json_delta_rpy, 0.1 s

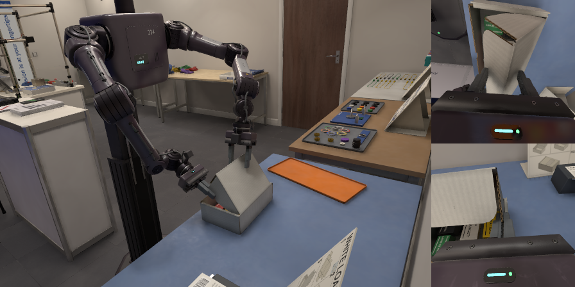R 485 -113 123, 89 -2 -46, -3 -100 -1, 2. L 505 36 183, 5 -31 -95, 100 0 6, 59. Base. Camera 1019 -807 675, -55 75 -38, 82 56 -7

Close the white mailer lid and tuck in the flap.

{"right": {"position": {"x": 0.0, "y": -0.4, "z": -0.1}, "rotation": {"roll": 0.3, "pitch": 0.1, "yaw": 0.1}, "grip": 0.15}}
